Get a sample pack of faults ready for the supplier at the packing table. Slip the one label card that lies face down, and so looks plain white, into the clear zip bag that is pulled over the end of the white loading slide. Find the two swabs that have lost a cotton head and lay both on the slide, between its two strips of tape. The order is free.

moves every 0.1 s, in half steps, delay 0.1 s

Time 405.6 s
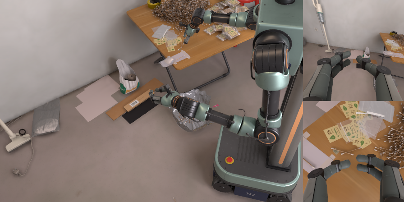C549 R523814655468590530532481593012t500485629i512514631m488514631e614751603 L480770502436531570574501567013t500516645i512485646m488486647e592761434

R534496586465560493500
R528496576466554487500
R522496559472542484500
R516496541478530485500
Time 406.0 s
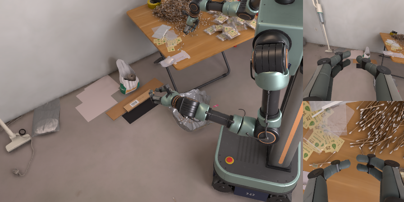C549 R530815673483597517568499574012t500485629i512514631m488514631e603742614 L480770502436531570574501567013t500516645i512485646m488486647e592761434

R511496525484520488500
R507498511492512491500
hold
R503498499
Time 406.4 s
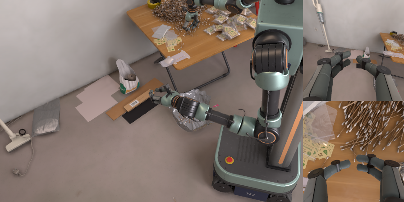C549 R532815678493599508577500564012t500485629i512514631m488514631e589733618 L480770502436531570574501567013t500516645i512485646m488486647e592761434

hold
R501496498500500500500
R501500498 L501504498
R501514498e498518499 L501516498e501518503
R501530498e500536500 L501530498e501534503
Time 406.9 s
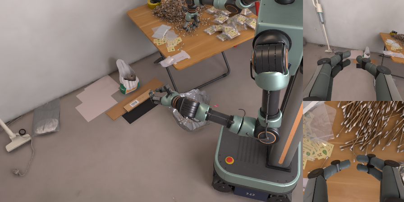C549 R532815678493599508577500564012t500485629i512514631m488514631e588733618 L480771502436531570574501567013t500516645i512485646m488486647e592761434

R501536498e502542501 L501534498e499540502
R501524498e500530500 L501526498e499530502
R501510498e500514500 L501512498e499514502
hold
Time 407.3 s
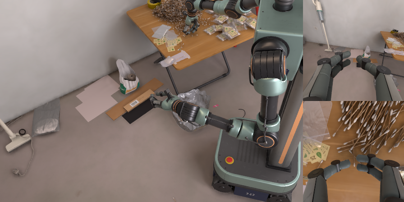C549 R532822678493599508577500564012t500485629i512514631m488514631e588740618 L480778502436531570574501567013t500516645i512485646m488486647e592768434

R501496498
hold
hold
R504502498500498500500
R504508498 L501498498
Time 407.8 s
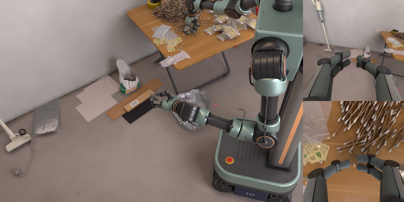C549 R532822678493599508577500564012t500485629i512514631m488514631e588740618 L480778502436531570574501567013t500516645i512485646m488486647e592768434

R504512498
R502512497
R502510497
R501506498
